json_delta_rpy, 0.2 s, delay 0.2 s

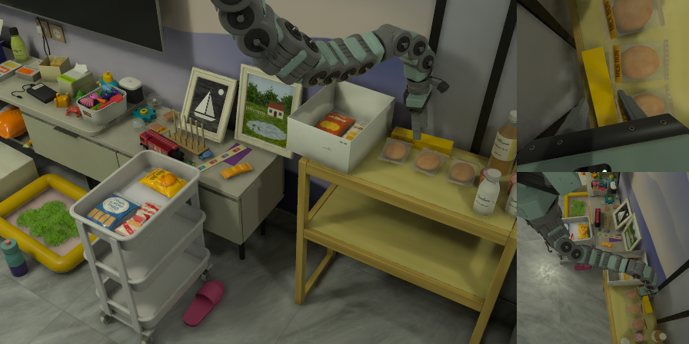R 732 -18 794, 13 -12 -98, -83 -55 -4, 60. Base. Camera -392 -1080 1843, 35 69 -64, 88 -47 -2

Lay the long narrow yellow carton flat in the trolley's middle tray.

{"arm": {"position": {"x": 1.4, "y": -1.8, "z": -12.6}}}
